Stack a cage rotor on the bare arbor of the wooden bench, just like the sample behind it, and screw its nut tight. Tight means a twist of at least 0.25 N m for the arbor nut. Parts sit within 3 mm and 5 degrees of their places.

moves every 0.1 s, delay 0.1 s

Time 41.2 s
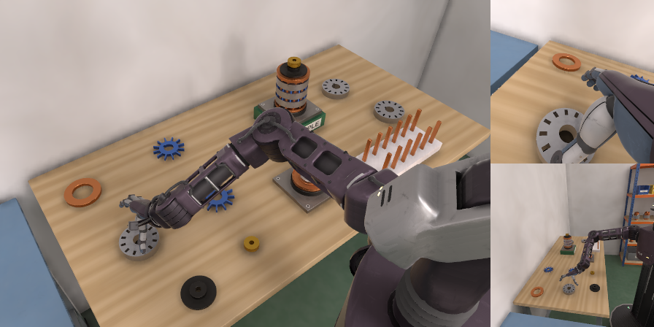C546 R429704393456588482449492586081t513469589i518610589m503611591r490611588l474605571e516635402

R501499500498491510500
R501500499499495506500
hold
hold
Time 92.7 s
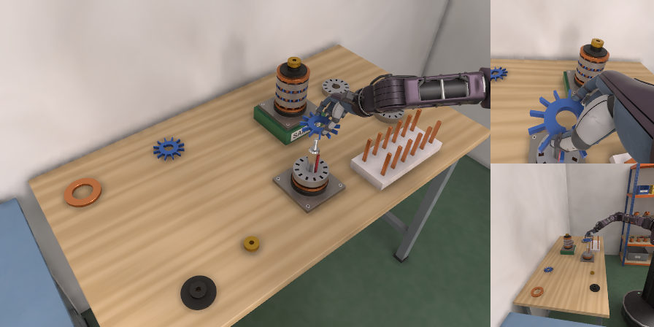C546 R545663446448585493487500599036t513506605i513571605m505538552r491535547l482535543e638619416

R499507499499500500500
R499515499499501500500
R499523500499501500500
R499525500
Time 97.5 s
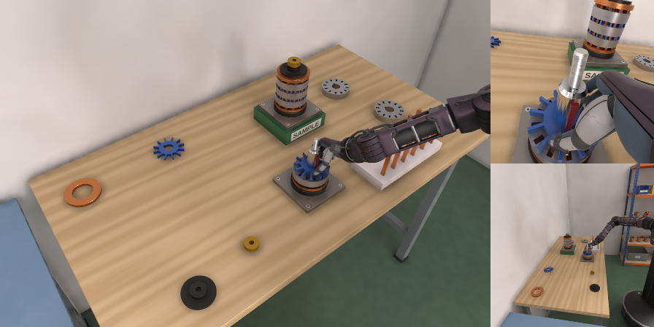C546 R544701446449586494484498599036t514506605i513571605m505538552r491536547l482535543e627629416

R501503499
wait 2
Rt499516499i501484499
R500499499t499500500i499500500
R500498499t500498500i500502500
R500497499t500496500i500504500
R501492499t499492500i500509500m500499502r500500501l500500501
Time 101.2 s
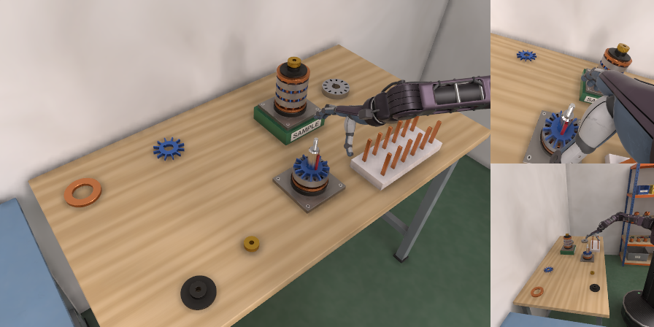C546 R550665432462591483455498589081t513469589i518610590m503611591r489611588l474605570e644620415

R513497464505478495500
R513499463505478494500
R512499463505478494500
R512499463504478494500
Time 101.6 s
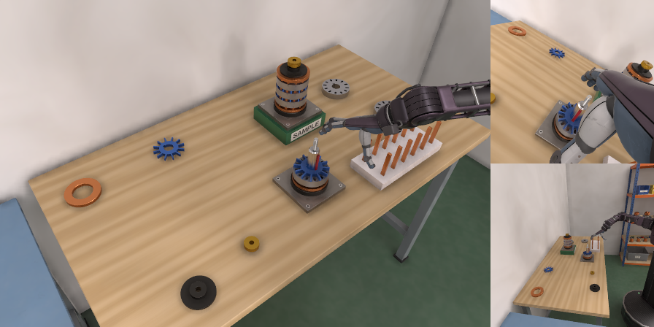C546 R556664418474595481431496572081t513469589i518610590m503611591r489611588l474605570e651622414

R512501463504478495500
R512504463505478495500e508506498
R512512464506478495500
R512523465506479496500
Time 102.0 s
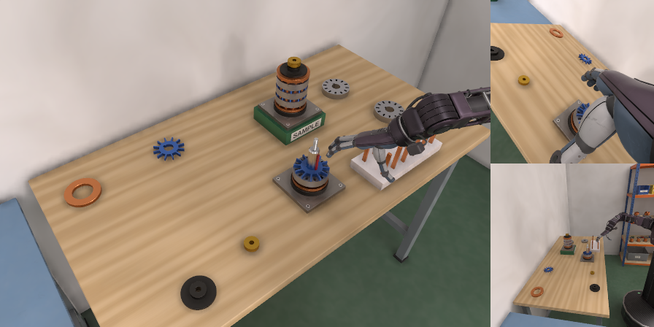C546 R561665404487597482412497548081t513469589i518610590m503611591r489611588l474605570e654623413

R512533466505480497500
R511540466505481498500
R510538470505483498500
R508531476504486498500
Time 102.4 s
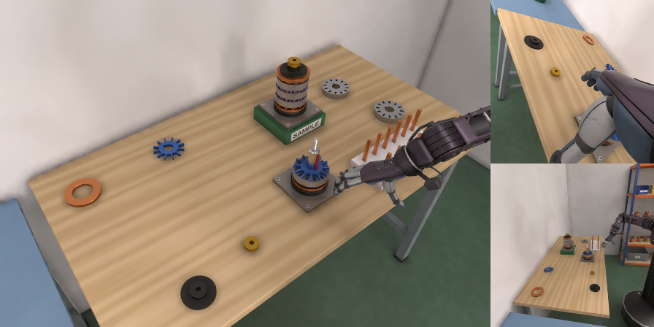C546 R566678391495599487403498523081t513469589i518610590m503611591r489611588l474605570e655625412

R505519485502491499500
R502509492
hold
hold
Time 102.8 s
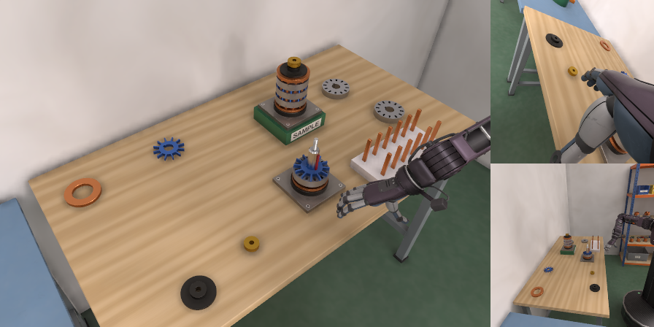C546 R568685387497599489401498512081t513469589i518610590m503611591r489611588l474605570e653625413

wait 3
R499500500
R499500500501500500500
hold
R499500499
hold
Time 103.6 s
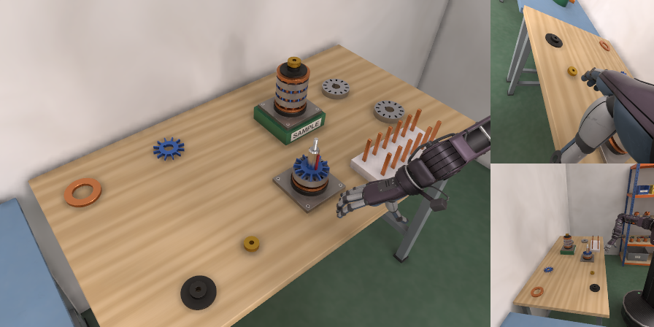C546 R568685387497599490401498512081t513469589i518610590m503611591r489611588l474605570e653625413

hold
B501498500
B502494498
B504488496
B506481494
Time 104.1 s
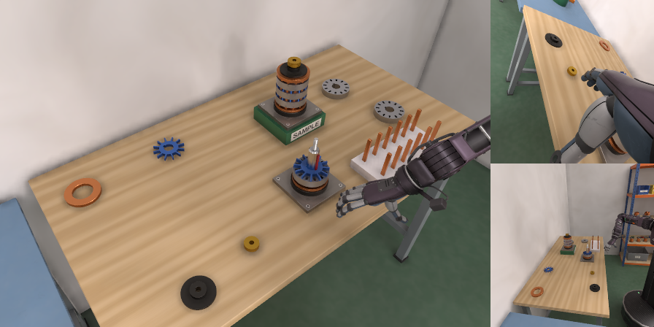C546 R568685387497599490401498512081t513469589i518610590m503611591r489611588l474605570e653625414

B508473492
B510466490
B511461489
B513456487
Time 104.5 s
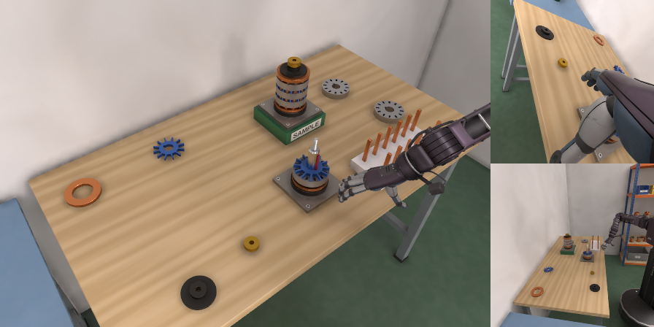C546 R571685400497599490401498515081t513469589i518610590m503611591r489611588l474605570e657625424

B514451485
B516446484
B517442483
B517440482
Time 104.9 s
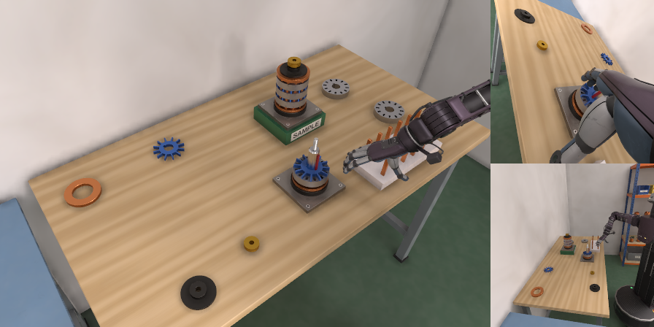C546 R578685422496599490402498519081t513469589i518610590m503611591r489611588l474605570e665625443

B518437481
B519435481
B519435481
R499500499 B519434481
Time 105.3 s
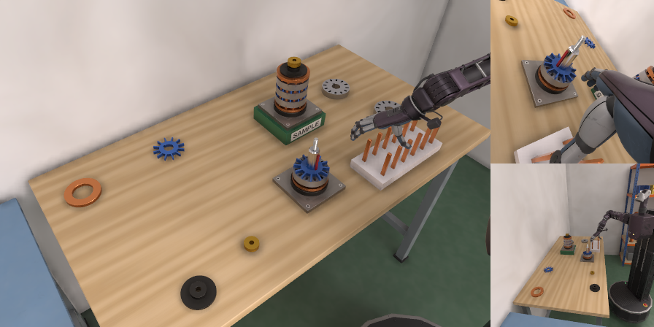C546 R588685452496599490403498524081t513469589i518610590m503611591r489611588l474605570e675625468

B518435481
B518436481
B517439481
B517441482
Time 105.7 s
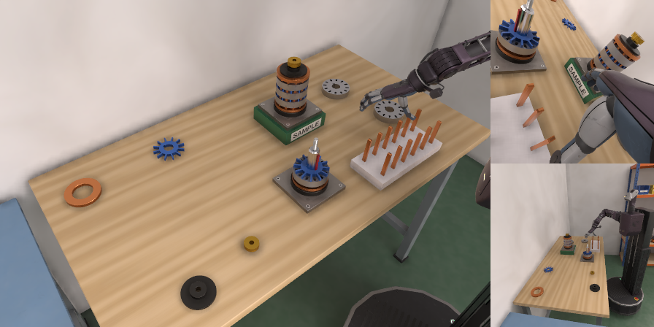C546 R600685482495599491404498529081t513469589i518610590m503611591r489611588l474605570e688625493

B516445484
B515449485
B513455487
B512460488
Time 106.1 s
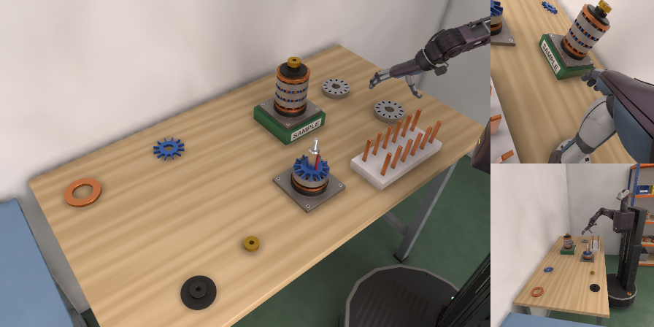C546 R611685507495599491406498534081t513469589i518610590m503611591r489611588l474605570e700625514

B510466490
B508472491
B506479494
B505485496
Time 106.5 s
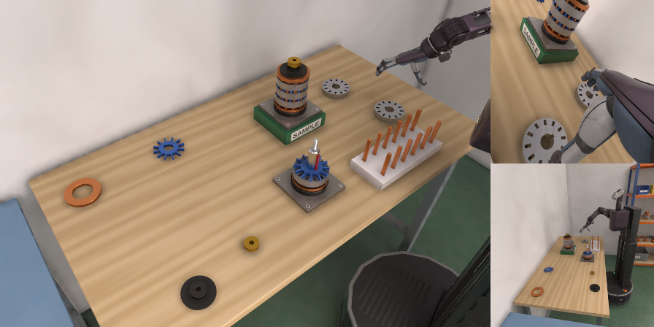C546 R619685523495599491407498537081t513469589i518610590m503611591r489611588l474605570e708625527

B503492498
hold
hold
hold
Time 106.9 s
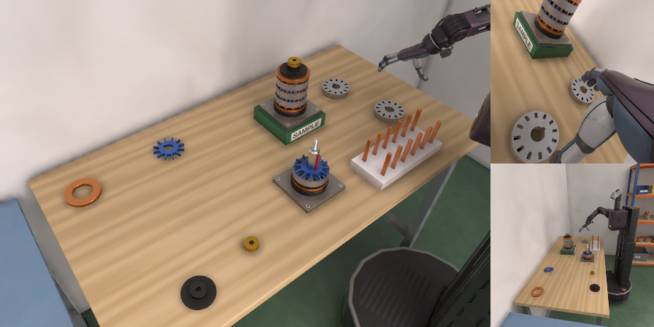C546 R622685527494599491407498537081t513469589i518610590m503611591r489611588l474605570e710625530

hold
hold
hold
hold
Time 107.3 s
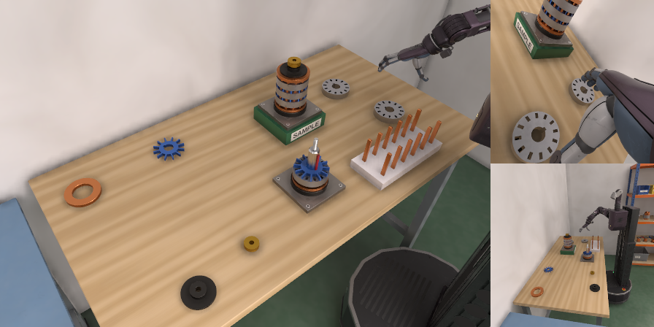C546 R622685527494599491407498537081t513469589i518610590m503611591r489611588l474605570e711625530

R499501499
R499509498
R500520498
R499534498
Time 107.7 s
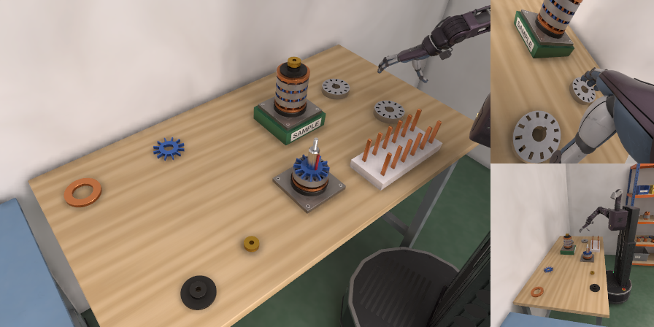C546 R621687526494599491407498537081t513469589i518610590m503611591r489611588l474605570e710625530

R499543498
R499540497
R500531497
R500517498
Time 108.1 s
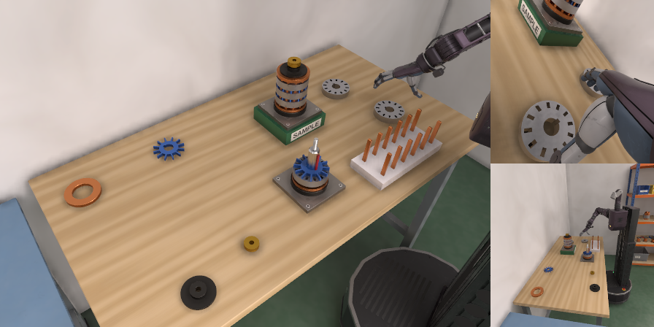C546 R621702526495599491407498537081t513469589i518610590m503611591r489611588l474605570e705628533

hold
hold
hold
R499507500
R499516500
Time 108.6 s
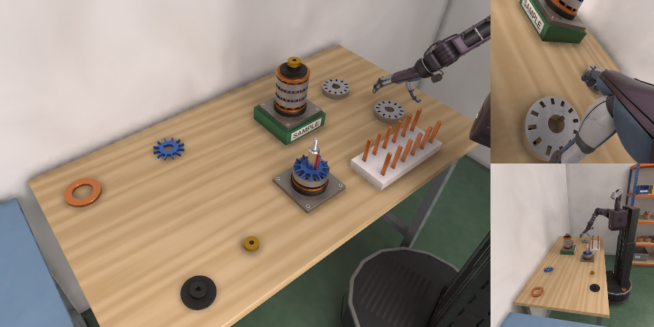C546 R622705526494599491407498537081t513469589i518610590m503611591r489611588l474605570e703629534

R500524500
R500525499
R500523499
R499519499
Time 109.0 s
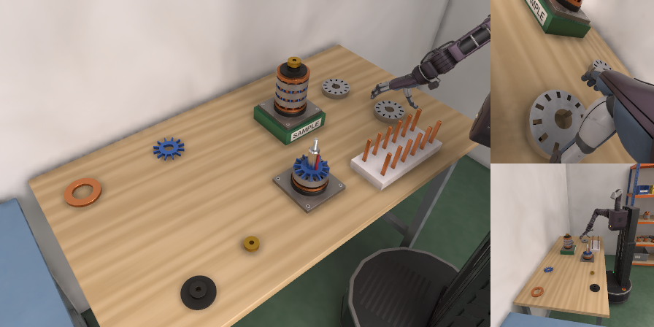C546 R622713526495599491407498537081t513469589i518610590m503611591r489611588l474605570e700632535

R499514499
R499510499
R500506499
hold
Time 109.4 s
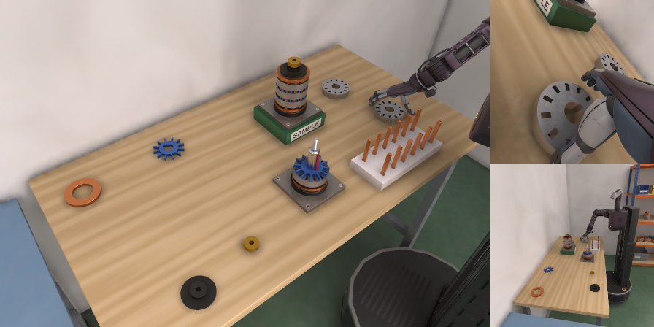C546 R621719526495599491407498537081t513469589i518610590m503611591r489611588l474605570e697635536

hold
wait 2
Rt500503503i500494504m500495504r500495504l501497504
Rt500504504
Rt500504504i500495504m500495504r500495504l501497504
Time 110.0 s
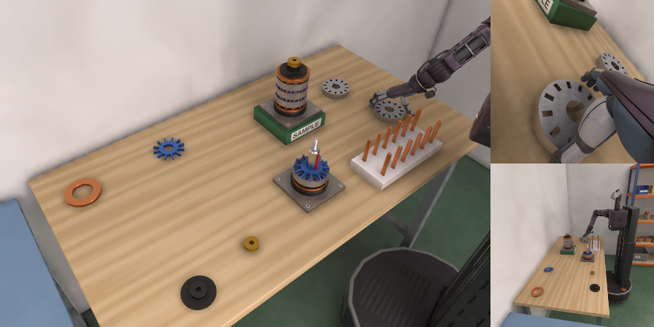C546 R621720526494599491407498537081t513470590i518607592m503609593r489609590l474604572e696635536

Rt500503503i500497503m500495504r500495504l502496504
Ri500497503m500495504r500495504l501495505
Rt500502501i500495503m500495503r500495504l501496504
Rt500503502i500495504m500495504r500495503l500496504
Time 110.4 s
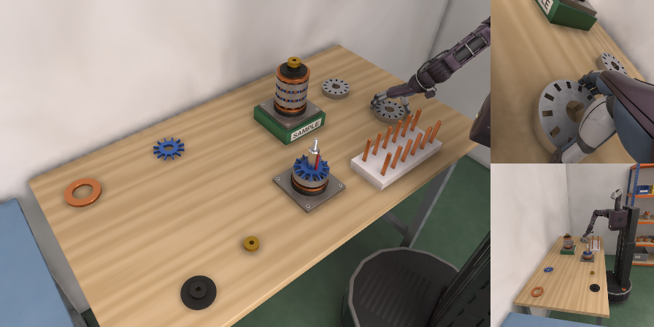C546 R621720526494599491407498537081t513474594i518602596m503602598r489602595l476599577e697635536

Rt500504502i500495503m500495503r500495503l500496504
Rt500503502i500501499m500495503r500495503l500495504
Rt500504502m500500499r500496503l500496503
Rt500504503m500501499r500495503l500492505
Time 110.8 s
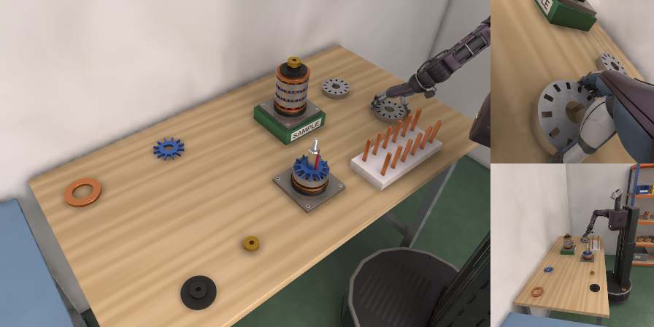C546 R621720526494599491407498537081t513478597i518600597m503599600r489596599l476593582e696635536

Rt500504503r500495503l500496503
R500500499t500504502r500499500l500496503
Rt500504502i500501500
Rt500504502l501497502
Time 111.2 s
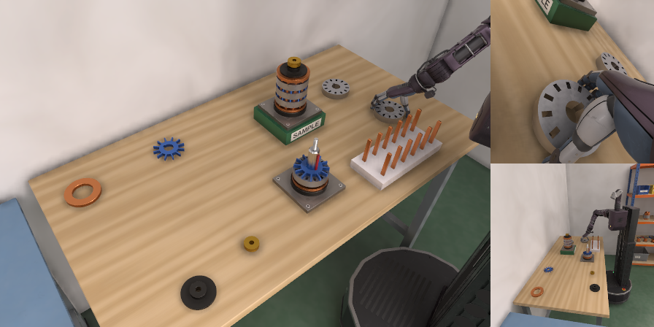C546 R621720526494599491407498537081t513483600i518602596m503600599r489596600l476588586e696635536

Rl501497502
Rt500502501l501500500
Rt500504502
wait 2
Rt500512502i499492504m500496501r500498501l500505496
Rt501527503i499485506m500492502r501496501
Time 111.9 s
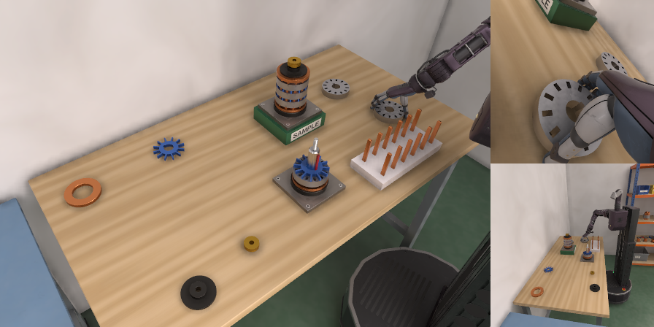C546 R622720526495599491407498537081t513487602i518602596m503600599r489596599l477587586e696635536

Rt501539501i499480507m500488503r501493502
Rm500488503r501492502
Ri499481506
Rr501493502
Rr501494502
Ri499482506
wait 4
Re506505497
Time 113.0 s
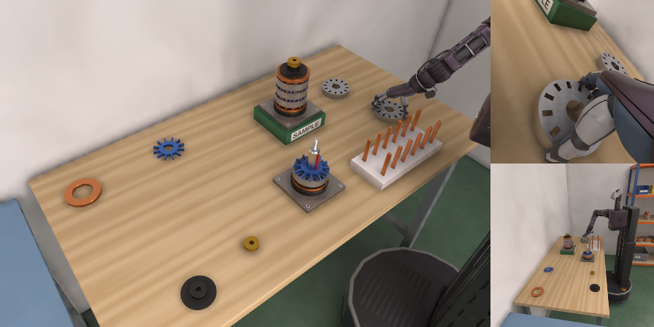C546 R622720526494599491407498537081t513492603i518599598m503599600r489595599l477590584e697635536

Re508509495
hold
Re508508495
Rt500535500i499483505m502488502r501493502
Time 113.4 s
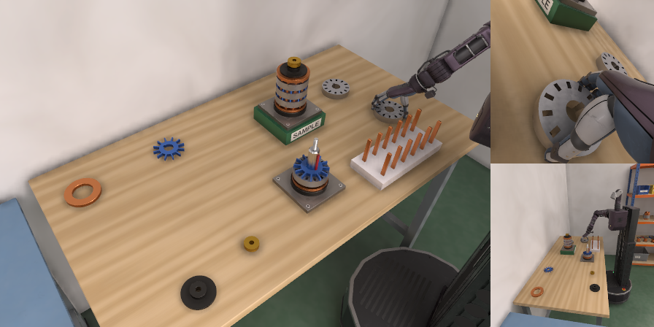C546 R622720526494599491407498537081t513492603i518599598m503599600r489595599l477590584e699637535

R500500500500495500500
R500500500500488500500
R500500500500480500500
R500500500500475499500
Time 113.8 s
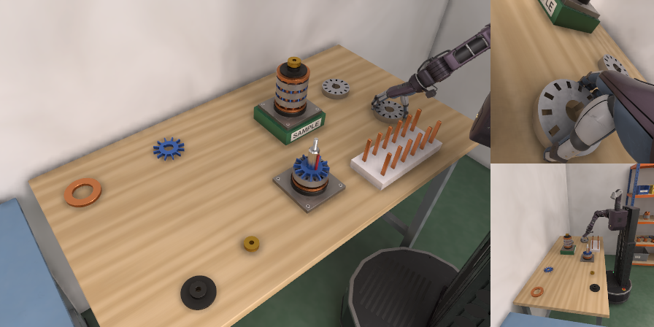C546 R622720526495599491405498531081t514492603i518599598m503599599r489595599l477591584e700638534

R500500500500475500500t497535500e490490506
R499500500500477500500
R500500500500480500500e485490507
R500500501501480499500t495535500m502488503
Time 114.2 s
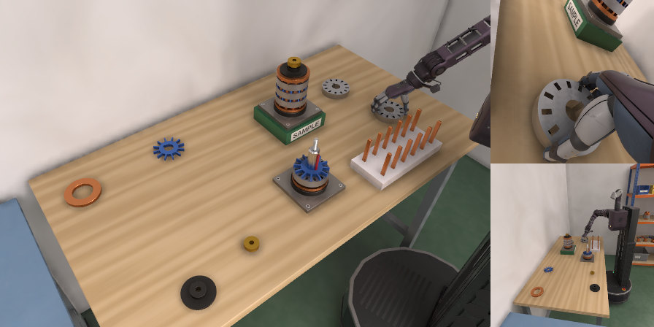C546 R622720527498599489400498500081t515492603i518599598m503599599r489595599l477591584e697634536

R500500500500478500500
R499500499500475500500
R499500498499473500500
R499500499500471500500
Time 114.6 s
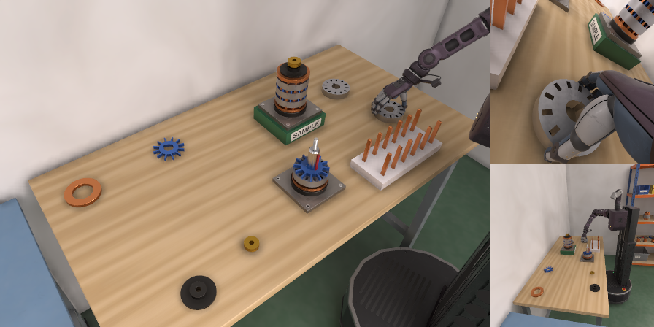C546 R622720528501599490404498472081t513492603i518599598m503599599r489595599l477591584e693634537

R499500499500470500500
R499500500500469500500
R499500500500469500500
R499500500500469500500t495535500i500484506r502493503
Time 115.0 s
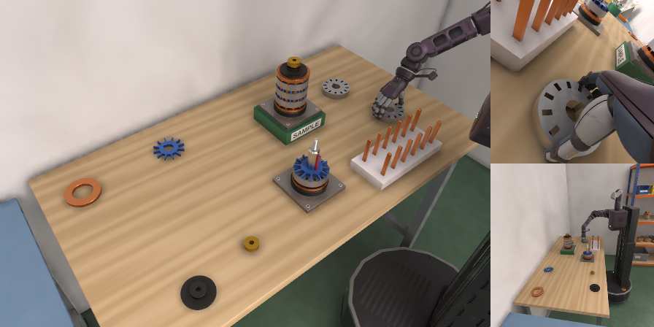C546 R622720528505599490422498438081t513492603i518599598m503599600r489595599l477591584e688637538

R498500500500470500500
R498500500500470500500e473504503
R498500500500470500500r502490503
R498500501501471500500e473500502
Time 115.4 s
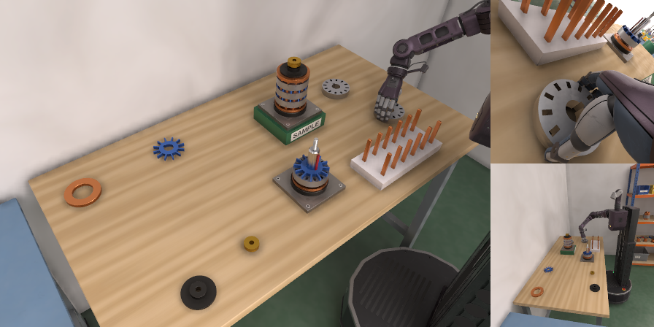C546 R622720528508599493452497412081t513492603i518599598m503599600r489595600l477591584e679640539

R499500500501475500500
R499500500500480500500
R500500499500489499500
hold
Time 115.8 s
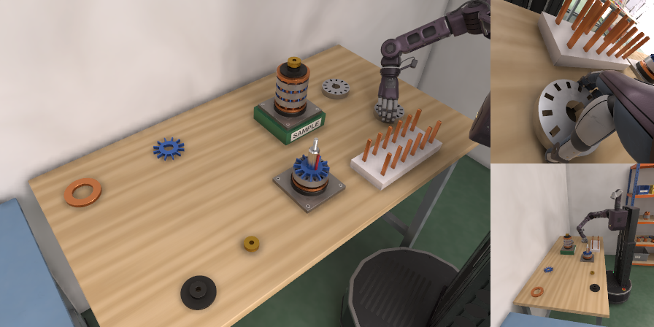C546 R621720528510599496484497401081t512492603i519599598m503599600r489595600l477591584e670640540

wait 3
Rt498535500i498485505m501487503r502491503
R501501499
hold
hold
R501500499t498524502i499489504m501491502r501494502
Rt499507502i500497502m500497501r500498501l500501500
R500499499t500499499i500501499m500501499r500501499l500501499
R500498499t500497498i500503497m500504497r500504498l500503497
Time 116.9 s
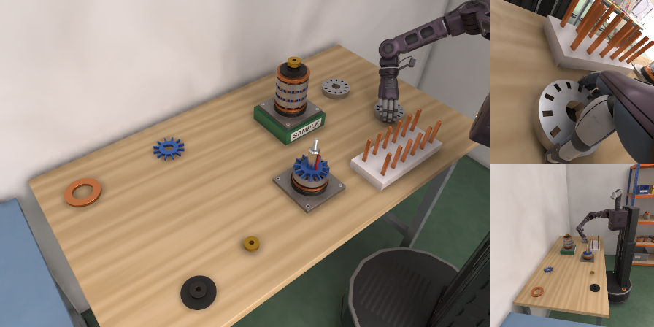C546 R621720528510599496487498401081t512491603i518599598m503599600r489596600l477591583e670640540

R500494499t500495498i500505496m500505496r501506496l500506495
R500489499t501484492i500510492m501511491r501514489l499512489
R500479498t500481488i500508494m500508493l498510491
R500471498t500487491m500505496l498506493e509484503
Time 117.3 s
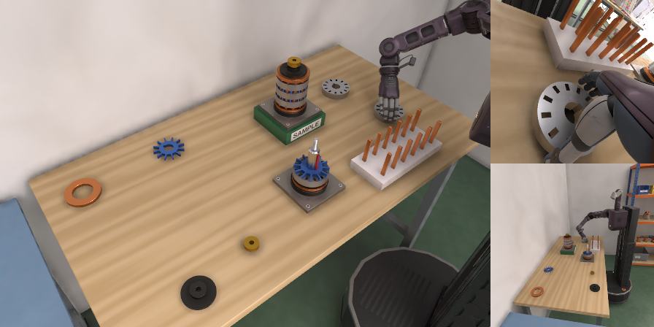C546 R622718529510599497488498401081t512483600i518606593m503606595r489603595l476598578e670639540

R500468499t500493493l499503496e509482503
R500472499
R500483499
R500492499
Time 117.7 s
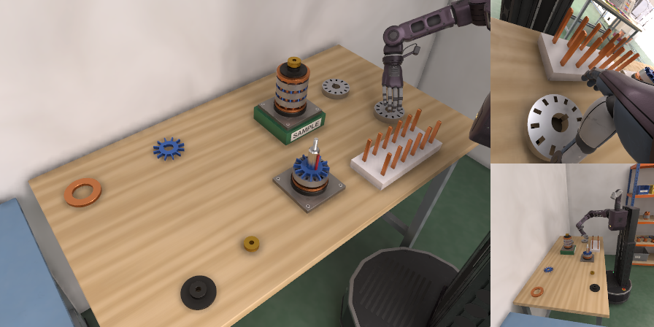C546 R622707528510599497487498401081t512469590i518610589m503611591r490611588l475604572e674633541

hold
hold
hold
R497500499499504499500
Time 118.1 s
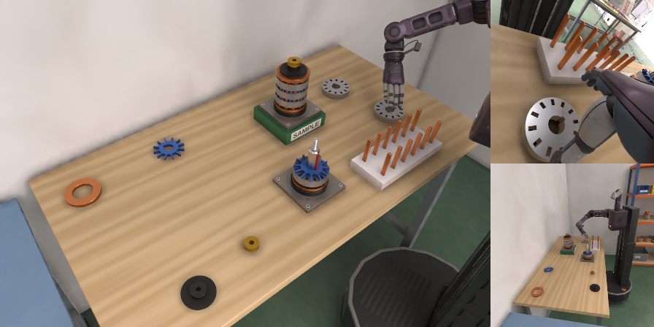C546 R622705528511599496487498401081t512469589i518610589m503611591r490611588l475604571e674633541

R494500499498509498500
R490499499497515496500
R488499498496519495500
R486500498495521494500
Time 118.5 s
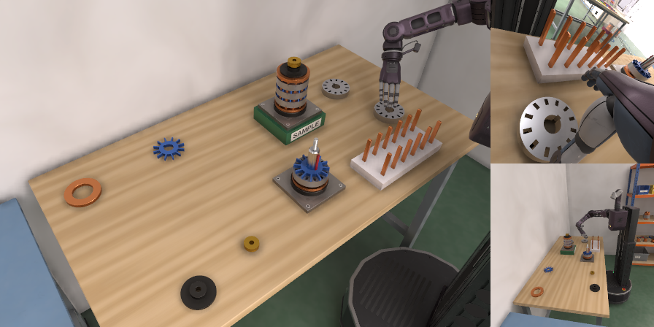C546 R619705528513599492474496404081t512469589i518610589m503611591r490611588l474604571e674633541

R486500498494522494500
R486499498494523494500
R486499498495523494500e500500500
R487499498495522495500e501500500
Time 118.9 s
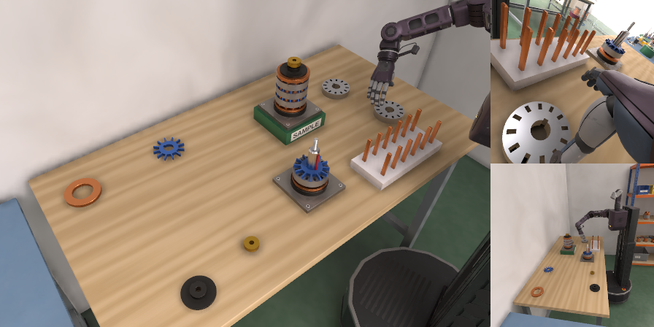C546 R614705527517596479445492417081t512469589i518610589m503611591r490611588l474605571e672635541

R487499499495522495500e501500500
R487500499494523495500
R487500498494522496500
R487499498493522498500
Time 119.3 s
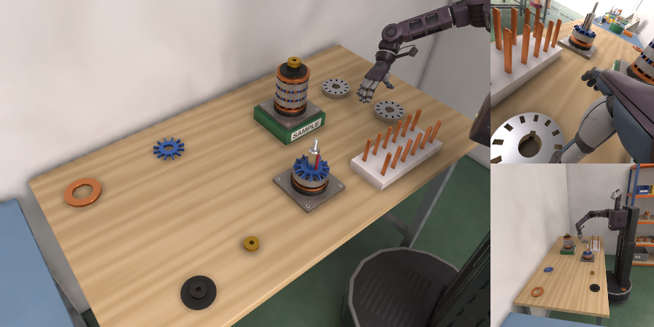C546 R609705527516593467423492437081t512469589i518610589m503611591r490611588l474605571e673635541

R488499498493522499500
R488500499492523500500
R488500498492523500500
R488500498492523500500e513510497
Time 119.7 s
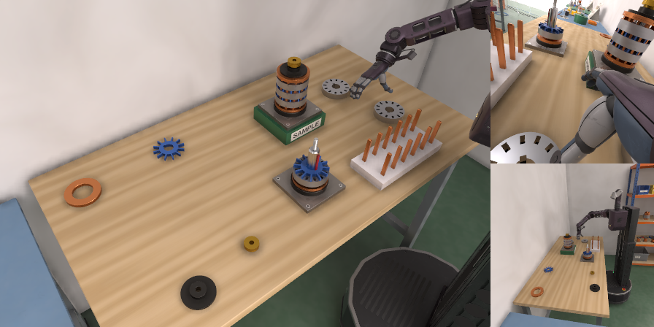C546 R603704526506589454407488465081t512469589i518610589m503611591r490611588l474605571e676637540

R488499498493522500500e515510496
R489499498492522500500e514511496
R489499498493521500500e512508496
R491500498494518500500e509507497
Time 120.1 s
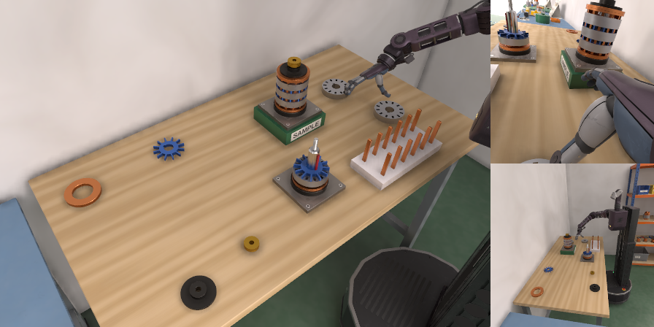C546 R598704525491583445401487495081t512469589i518610589m503611591r490611588l474605571e681640539

R493500498495514500500e507506497
R496500498
R498499498499503500500
hold
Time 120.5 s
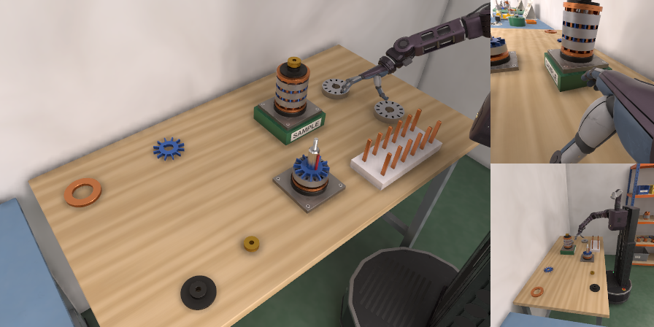C546 R596704525483580443402487511081t512469589i518610589m503611591r490611588l474605571e683642538

hold
hold
B500502497
B502507487
B504515472
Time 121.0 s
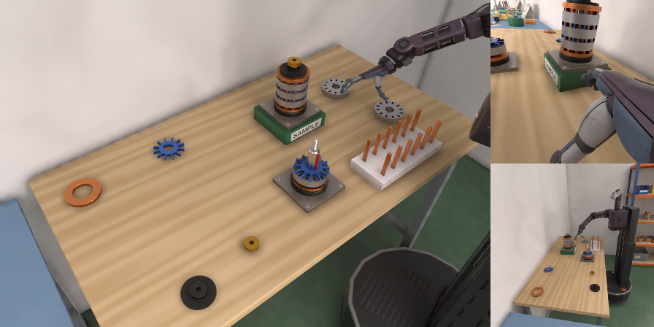C546 R596704525482580443402487513081t512469589i518610589m503611591r490611588l474605571e683642538

B506523457
B507529444
B509535434
B510538428
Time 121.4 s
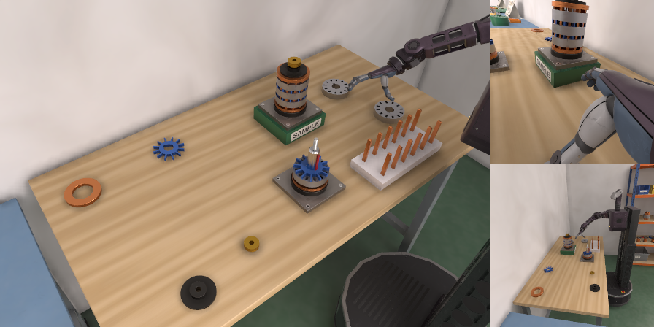C546 R602704526475580446404487525081t512469589i518610589m503611591r490611588l474605571e689642529

B511540424
R499500500 B512540424
B511539426
B510535433
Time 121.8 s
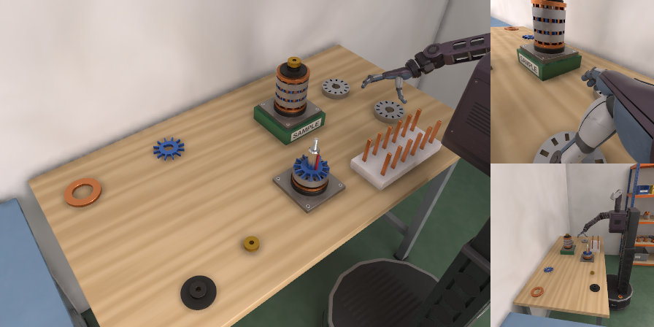C546 R612704526464580452412487545081t512469589i518610589m503611591r490611588l474605571e698642511

B508530441
B507525452
B504517467
B502509483
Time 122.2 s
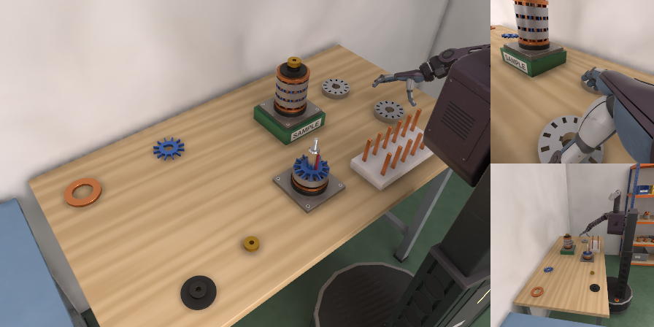C546 R619704525457580459420487558081t512469589i518610589m503611591r490611588l474605571e702642495

hold
hold
hold
hold
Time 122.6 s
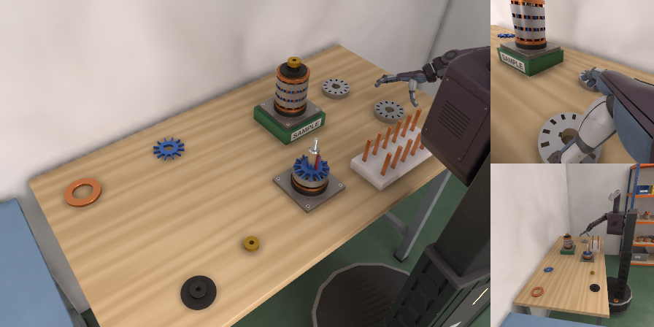C546 R620704526456580459421487560081t512469589i518610589m503611591r490611588l474605571e703642492

R498501499
R499508499
R499516499
R499522499
